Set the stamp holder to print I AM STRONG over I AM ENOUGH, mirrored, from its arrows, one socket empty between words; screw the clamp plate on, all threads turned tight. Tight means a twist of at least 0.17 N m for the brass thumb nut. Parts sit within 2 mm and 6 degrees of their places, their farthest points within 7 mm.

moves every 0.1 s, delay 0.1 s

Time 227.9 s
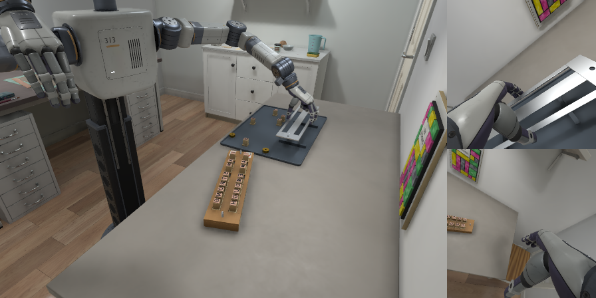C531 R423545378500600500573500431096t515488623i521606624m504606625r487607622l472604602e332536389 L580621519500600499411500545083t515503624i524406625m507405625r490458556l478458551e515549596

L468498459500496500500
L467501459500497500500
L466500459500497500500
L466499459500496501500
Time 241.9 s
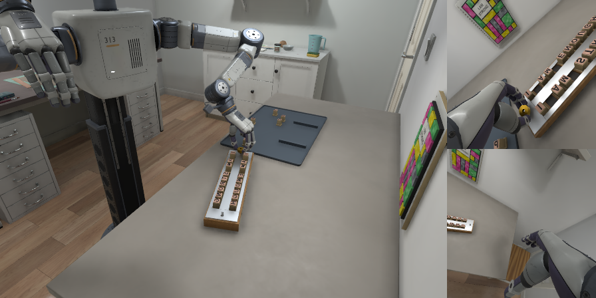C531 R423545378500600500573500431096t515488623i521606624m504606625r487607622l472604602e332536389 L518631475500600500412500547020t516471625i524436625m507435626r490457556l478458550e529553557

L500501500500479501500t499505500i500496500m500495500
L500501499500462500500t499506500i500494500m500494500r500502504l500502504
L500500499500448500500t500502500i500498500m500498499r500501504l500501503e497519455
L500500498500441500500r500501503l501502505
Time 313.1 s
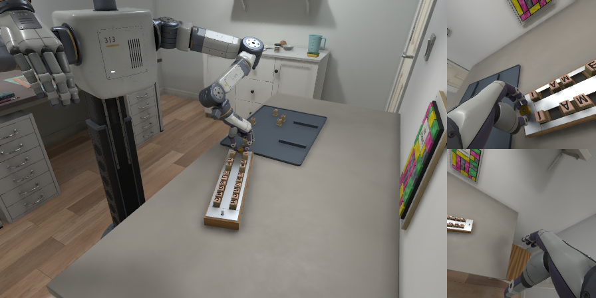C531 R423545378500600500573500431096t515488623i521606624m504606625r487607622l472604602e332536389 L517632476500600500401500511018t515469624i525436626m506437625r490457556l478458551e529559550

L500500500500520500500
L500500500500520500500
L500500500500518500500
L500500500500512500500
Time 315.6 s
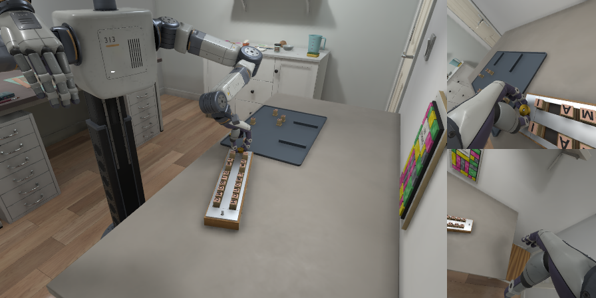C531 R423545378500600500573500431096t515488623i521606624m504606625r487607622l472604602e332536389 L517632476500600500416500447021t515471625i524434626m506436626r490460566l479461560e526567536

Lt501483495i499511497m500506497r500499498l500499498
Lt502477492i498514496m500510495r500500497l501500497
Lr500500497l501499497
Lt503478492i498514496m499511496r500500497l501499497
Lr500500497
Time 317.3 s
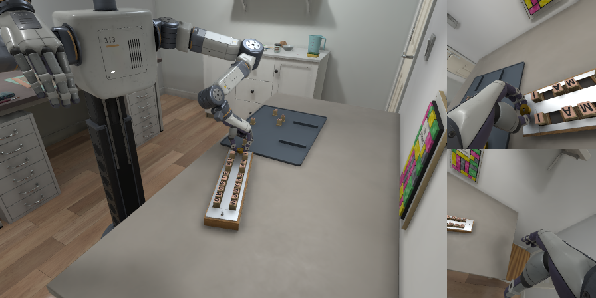C531 R423545378500600500573500431096t515488623i521606624m504606625r487607622l472604602e332536389 L517632476500600500400500500017t517469624i524436626m505439625r490458556l478459551e529561546

L499500500500520501500t500472489i497518494m500510495
L499500501500520501500t501469487i498519493m500512494
L500500501500520500500t500470487e501490518
L500499500499520500500m500511495
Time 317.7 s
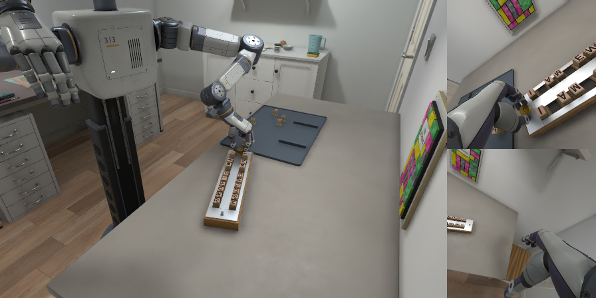C531 R423545378500600500573500431096t515488623i521606624m504606625r487607622l472604602e332536389 L517632476500600500404500529016t517469624i525436626m506439625r490457556l478459551e529558553

L500499500500519500500
L500499500500512500500
hold
hold
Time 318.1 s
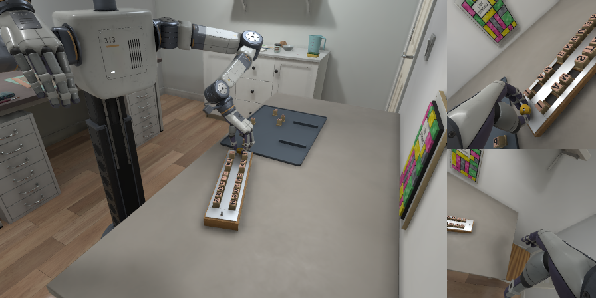C531 R423545378500600500573500431096t515488623i521606624m504606625r487607622l472604602e332536389 L517632476500600500411500546016t516469624i525436626m506439625r490457556l478459551e529556558

hold
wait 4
L499499499500499500500t500484495i498510497m500506497
L498499498500497500500t501500500i500501500m500501500
L498499498500490500500t500502500i500498500m500498500
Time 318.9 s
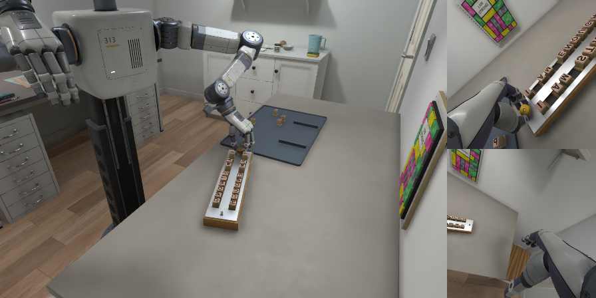C531 R423545378500600500573500431096t515488623i521606624m504606625r487607622l472604602e332536389 L517632476500600500410500544017t516469625i525436626m506438625r490457556l478459551e529556557

L499499499500481500500t500503500i500496500m500496500e501505481
L500500499500464500500t500506499i499492499m500492499r500501502l500501501
L500500499500449500500t500506499i499495499r501503503l501502505e497518456
L499501499501443500500m500497500r500502506l500501504
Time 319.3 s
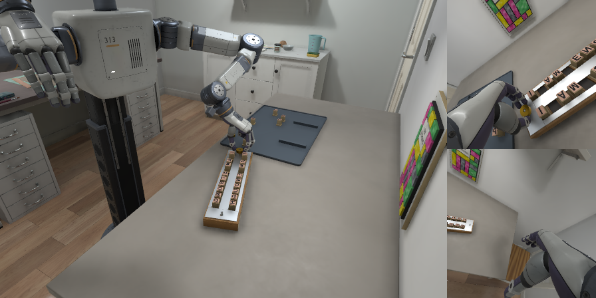C531 R423545378500600500573500431096t515488623i521606624m504606625r487607622l472604602e332536389 L517632475500600499400500506029t516475624i525430626m506432625r490458557l478459551e529561545

L500500499501446500500t499495500i499505500m501503501r500501508l501501507
L500500501501466500500t500495500
L500500501501487500500i500505500m500505500
L500500501t500497501i500505500m500506500
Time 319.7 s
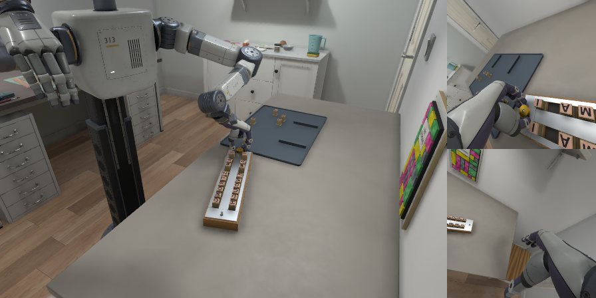C531 R423545378500600500573500431096t515488623i521606624m504606625r487607622l472604602e332536389 L517632475500600500415500447025t515473624i524433625m507433626r490460565l479461559e526568535

L500500501500500500500t500497500i500505500m500505500
Lt500502500i500505500m500505500
L500501500t500493498i499503499m500503498
Lt501481494i499508497m499508496r500500498l500500498
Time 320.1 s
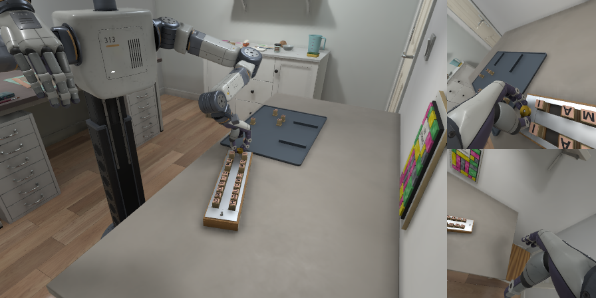C531 R423545378500600500573500431096t515488623i521606624m504606625r487607622l472604602e332536389 L517632475500600500416500446022t515474624i524437626m507437626r490460566l479461559e526568536

Lt503470489i498512495m499512494r500500497
Lt503469489i498514495m499514494r500500497l501500497
Lr500500497
Lt502474491i498513496m500513495r500500497l501499497
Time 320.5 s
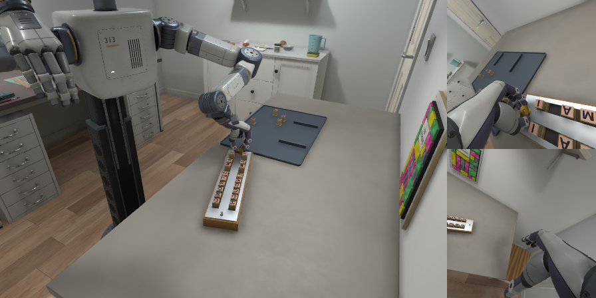C531 R423545378500600500573500431096t515488623i521606624m504606625r487607622l472604602e332536389 L517632475500600500416500447018t516470624i524438625m506438625r490460563l479461557e526568536

Lt501480493i498510497m500510496r500500497
Lr500500497l500500498
Lr500499497l500500498
L500500500500501500500l500500498
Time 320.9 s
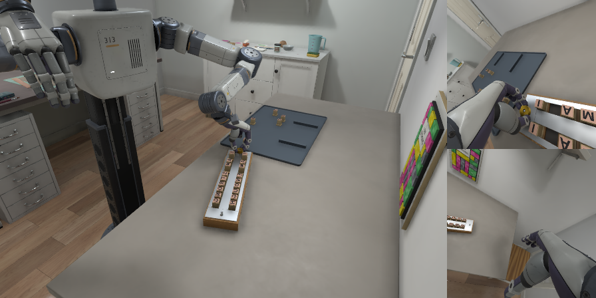C531 R423545378500600500573500431096t515488623i521606624m504606625r487607622l472604602e332536389 L517632475500600500416500446018t516471624i524438625m507437625r490460559l479460554e526568536

L500500500500508500500e503492503
L500500500500516500500r500499498l500499499
L500500500500520500500
L500500500500520500500t500476492i498512496m499511495r500499499l500499499
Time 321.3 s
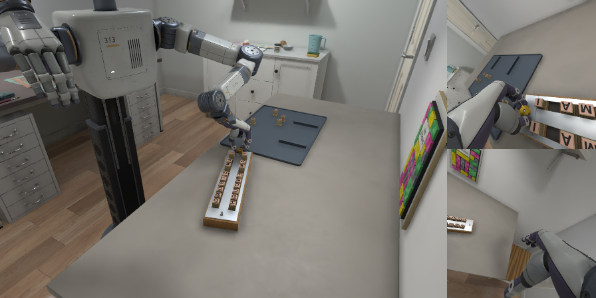C531 R423545378500600500573500431096t515488623i521606624m504606625r487607622l472604602e332536389 L517632475500600500408500460018t517471624i524437625m506438625r490459557l478460552e527565538

L500500500500520500500t500474490i498514495m499512494r499498499l500499499
L500500500499520500500t500471488i498516494m499512494
L500500499499520500500
L500500499500520500500t500472489i497516494
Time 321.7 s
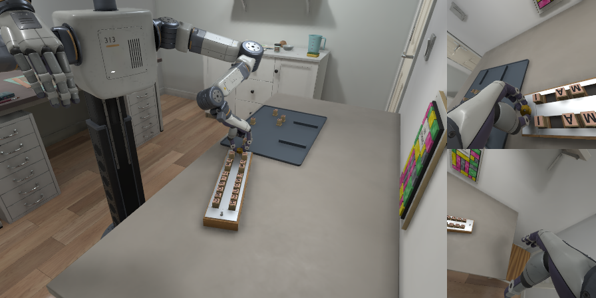C531 R423545378500600500573500431096t515488623i521606624m504606625r487607622l472604602e332536389 L517632475500600500401500488017t517470624i524437626m505440624r490457556l478458551e528562544

L500500499500520500500e503489516
L500500500500520500500
L500500500500521500500
L500500500500520500500
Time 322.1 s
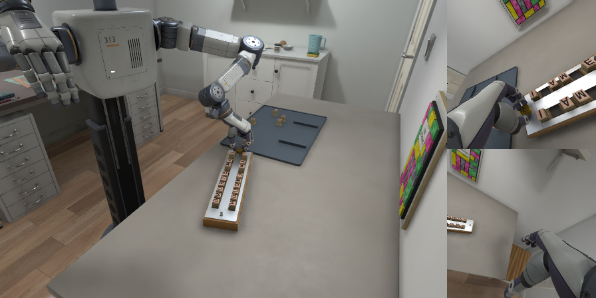C531 R423545378500600500573500431096t515488623i521606624m504606625r487607622l472604602e332536389 L517632475500600500402500517016t517469624i523436626m505440624r490457556l478458551e529559551

L500500500500515500500
L499500500500509500500t498473489i498518493m501509496
L499500500500507500500
L500500499500507501500
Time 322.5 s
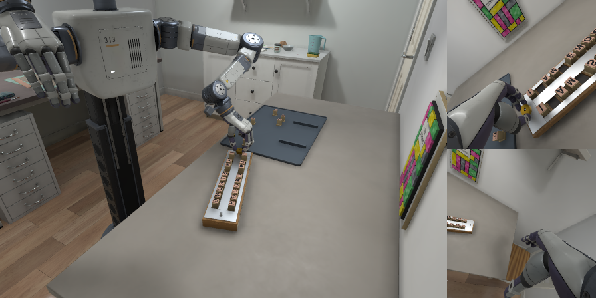C531 R423545378500600500573500431096t515488623i521606624m504606625r487607622l472604602e332536389 L517632475500600500407500536016t518469624i523435626m506441624r490457556l478458551e529557556

L500500499500507500500t496473489i498519493
L500500500500507500500
hold
hold
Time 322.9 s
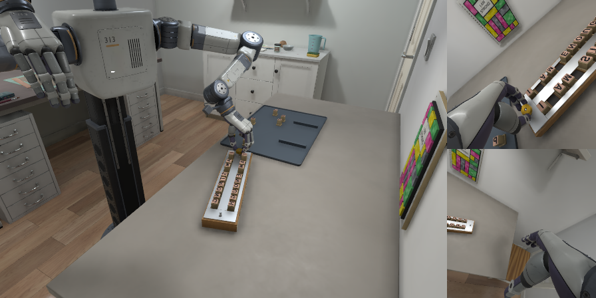C531 R423545378500600500573500431096t515488623i521606624m504606625r487607622l472604602e332536389 L517632475500600500410500545016t518469624i524435626m506441624r490457556l478458551e529556558

Lt495473489m499508496
hold
hold
L500501500
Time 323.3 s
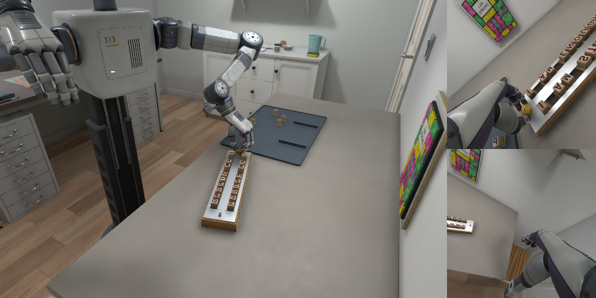C531 R423545378500600500573500431096t515488623i521606624m504606625r487607622l472604602e332536389 L517632475500600500410500545016t517469624i524435626m506441624r490457556l478458551e529556558

hold
hold
Lt497486496i498510497m500504498
Lt501500500i500501500m500501500
Lt500502500i500498500m500498500
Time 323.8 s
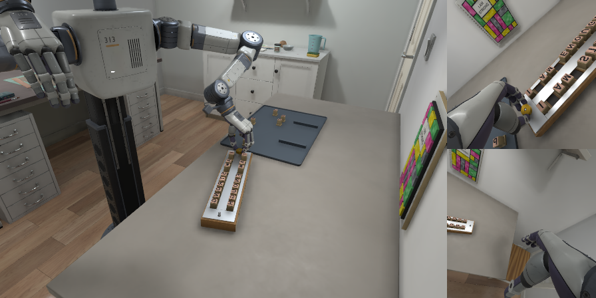C531 R423545378500600500573500431096t515488623i521606624m504606625r487607622l472604602e332536389 L517632475500600500410500545017t517470624i524435626m506441624r490457556l478458551e529556558

Lt500504500i500496500m500496500
Lt499505500i500495500m500492500r500501502l500501501
Lt498504500m500492501r501504504l501503503
L500500500i500500499r500501505l500501504
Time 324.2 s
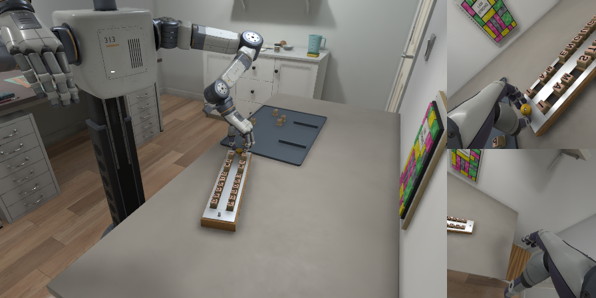C531 R423545378500600500573500431096t515488623i521606624m504606625r487607622l472604602e332536389 L517632475500600500411500545029t516475624i524429626m506433625r490459558l478460552e529556558

Lr500501503l501501503
L500494501500501500500i500501500r500499504l500499504e501494502
L500484501l501501504e501490503
L499476507500506500500r500499503l501501504e499485514
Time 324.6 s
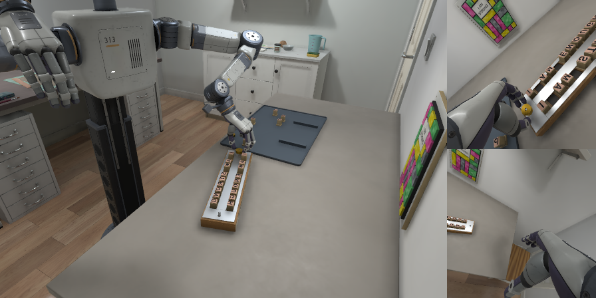C531 R423545378500600500573500431096t515488623i521606624m504606625r487607622l472604602e332536389 L517629476500600500411500546030t515476624i524430625m506431625r490459563l478460557e529554559

L498472516500513500500r500500502
L496477528500523500500t500502500i500498500m501497500l500500501
L495486538500532500500r500501501
L495495543500536501500r500501501
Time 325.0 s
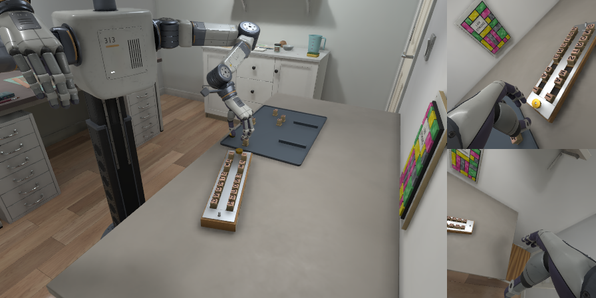C531 R423545378500600500573500431096t515488623i521606624m504606625r487607622l472604602e332536389 L515620486500600501430500571033t515477624i524429626m506429625r490459565l479461559e524547580

L495499540500534501500
L495500536500531500500
L496500533500529500500
L497500530500527500500
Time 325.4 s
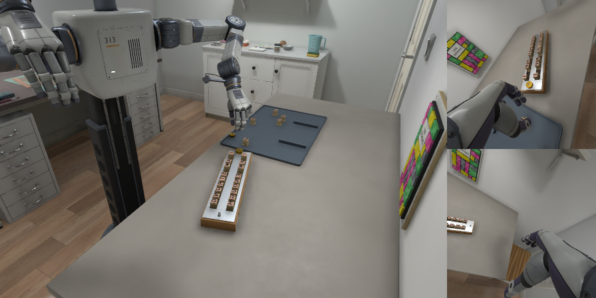C531 R423545378500600500573500431096t515488623i521606624m504606625r487607622l472604602e332536389 L513620502500600501470499595034t515477624i524428626m507428625r490460566l478461559e509545604

L497501529500526500500
L497505530500526500500
L497509530500526500500
L497515527500524500500
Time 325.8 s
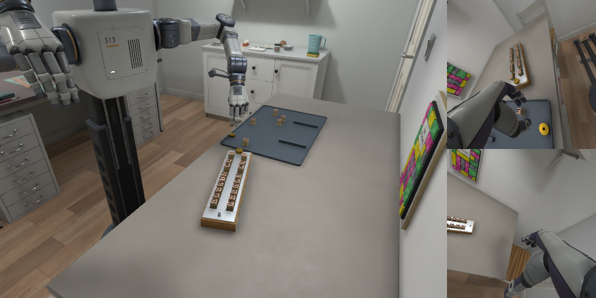C531 R423545378500600500573500431096t515488623i521606624m504606625r487607622l472604602e332536389 L512622515500600500507500600034t515477624i524428626m507428625r490460566l478461559e499544613

L497521518500517501500
L498523510500509501500
L499517504500504500500
L500510501
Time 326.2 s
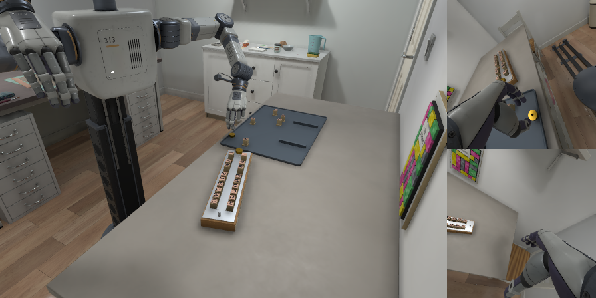C531 R423545378500600500573500431096t515488623i521606624m504606625r487607622l472604602e332536389 L511630520500600500523500597034t515478624i524428626m507428625r490460566l478461559e500544613

hold
hold
hold
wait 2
L500505500
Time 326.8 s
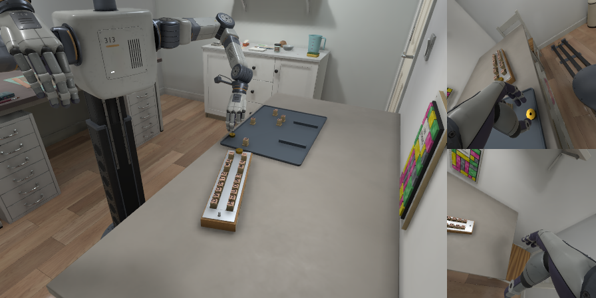C531 R423545378500600500573500431096t515488623i521606624m504606625r487607622l472604602e332536389 L511631520500600500523500597034t515478624i524428626m507428625r490460566l478461559e500544612

L499510501
L499515501
L500518501
L501516500
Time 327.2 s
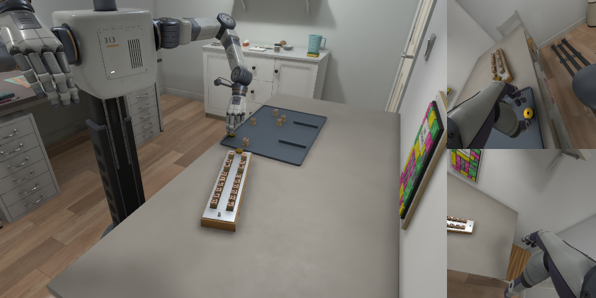C531 R423545378500600500573500431096t515488623i521606624m504606625r487607622l472604602e332536389 L511635521500600500523500597034t515478624i524428626m507428625r490460566l478461559e503545610

L500511500
L500505500
hold
hold
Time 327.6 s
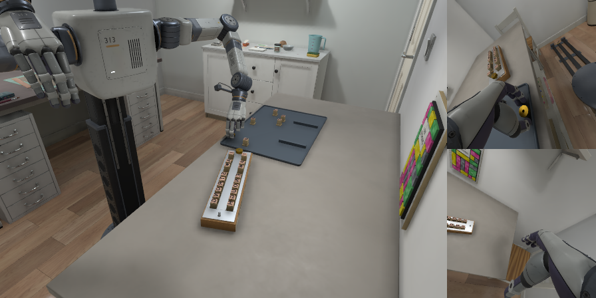C531 R423545378500600500573500431096t515488623i521606624m504606625r487607622l472604602e332536389 L511639521500600500523500597034t515478624i524428626m507428625r490460566l478461559e504545609

Lt500496500i500506500m500505500
hold
Lt500496500i500506500m500505500
Lt500497500i500506500m500505500
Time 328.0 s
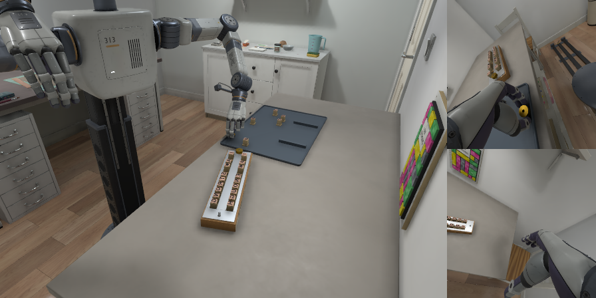C531 R423545378500600500573500431096t515488623i521606624m504606625r487607622l472604602e332536389 L511639521500600500523500597025t515474624i524434626m507433625r490460566l478461559e504545609

Lt500497500i500506500m500505500
Lt500500501i500506500m500505500
Lt500498499i499502499m500501499
Lt501492498i499503499m499502499r500500499l500500499
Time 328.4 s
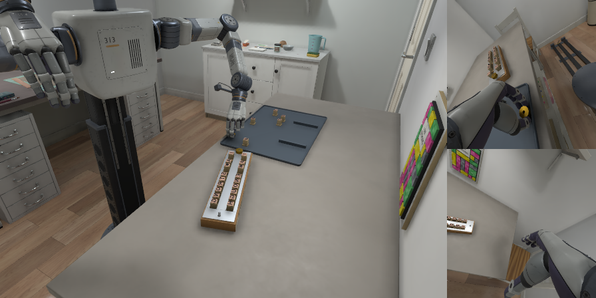C531 R423545378500600500573500431096t515488623i521606624m504606625r487607622l472604602e332536389 L511639521500600500523500597022t515475625i524439626m507437626r490460566l478461559e504545609

L500501500t501485496i499505498m499504498r500500497l501500497
Lt501485496i499507498m499506498
Li499509497m500507497r500500497l501499497
Lr500500497l501499497
